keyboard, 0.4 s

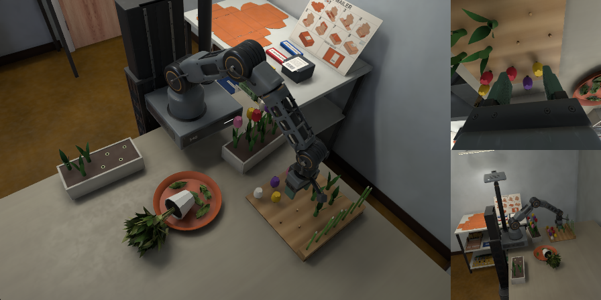R 291 920 601, -1 100 1, -81 0 -58, 57. Base. Camera 1058, 4 77 64, 100 -5 0

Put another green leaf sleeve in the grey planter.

> d70 f6 s15 q1
